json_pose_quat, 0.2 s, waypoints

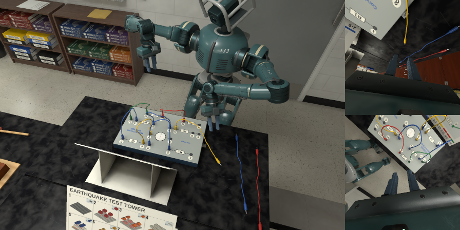R 401 -200 1170, 4 14 -99, 97 -25 0, 26. L 405 195 978, 34 42 -84, -78 62 -1, 26. Base. Camera 1158 446 1883, -57 -38 -73, -58 82 2
{"right": {"position": [0.401, -0.200, 1.170], "rotation": [0.045, -0.788, -0.612, -0.060], "gripper": 0.026}, "left": {"position": [0.405, 0.195, 0.978], "rotation": [0.256, -0.419, 0.863, 0.118], "gripper": 0.026}, "base": [0.000, 0.000, 0.000]}

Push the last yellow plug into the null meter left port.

{"right": {"rotation": [0.045, -0.787, -0.612, -0.059]}, "left": {"position": [0.405, 0.207, 0.921], "rotation": [0.308, -0.392, 0.856, 0.134]}}
